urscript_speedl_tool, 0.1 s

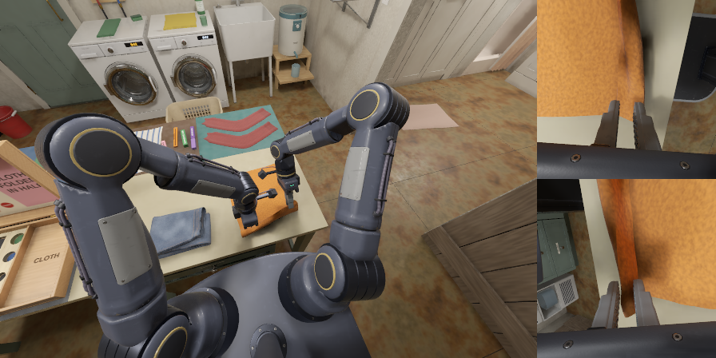R 82 673 343, 15 85 -50, -24 52 82, 15. L -69 662 267, 0 100 -1, 27 -1 -96, 15. Base. Head -16 56. Camera 1556, 0 83 56, 100 0 0

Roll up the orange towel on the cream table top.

speedl(in_tool([0.019, -0.025, -0.009, -0.69, -0.01, 0.00]), a=5) # right
rq_move(219) # right
speedl(in_tool([0.000, 0.000, 0.000, 0.00, 0.00, 0.00]), a=5) # left
rq_move(220) # left
set_base([0.000, 0.000, 0.00])
set_head([0.00, 0.00])
